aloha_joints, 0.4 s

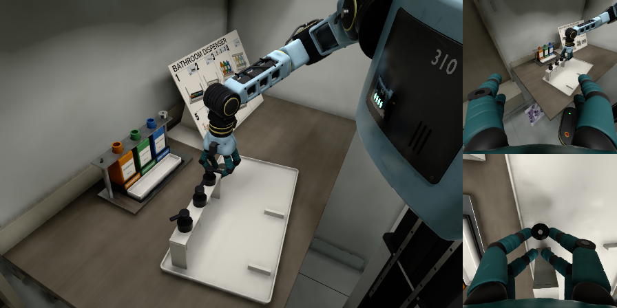R joints -5 62 -27 116 50 -77 -116, 330 -317 922, 0 0 -100, -89 46 0, 21, tips 19 -18 131, 19 19 132, -19 9 129, -19 -11 129. L joints -28 33 51 130 -63 91 -150, 325 283 1238, 37 -85 -37, -93 -37 -8, 112, tips 19 66 131, 19 -66 131, -19 -66 131, -19 66 131. Torso joints 882. Base. Camera 374 332 1506, -9 -77 -63, -100 7 5
[-0.482, 0.576, 0.886, 2.273, -1.102, 1.581, -2.611, 1.00, 0.019, 0.066, 0.131, 0.019, -0.066, 0.131, -0.019, -0.066, 0.131, -0.019, 0.066, 0.131, -0.095, 1.088, -0.468, 2.028, 0.867, -1.342, -2.027, 0.19, 0.019, -0.018, 0.131, 0.019, 0.019, 0.132, -0.019, 0.009, 0.129, -0.019, -0.011, 0.129, 0.882, 0.000, 0.000, 0.000]

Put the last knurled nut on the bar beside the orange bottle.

[-0.482, 0.576, 0.886, 2.272, -1.101, 1.582, -2.612, 1.00, 0.019, 0.066, 0.131, 0.019, -0.066, 0.131, -0.019, -0.066, 0.131, -0.019, 0.066, 0.131, 0.327, 0.912, -0.511, 1.793, 0.948, -1.619, -2.155, 0.05, 0.019, -0.011, 0.129, 0.020, 0.008, 0.128, -0.019, 0.008, 0.128, -0.019, -0.009, 0.128, 0.882, 0.000, 0.000, 0.000]
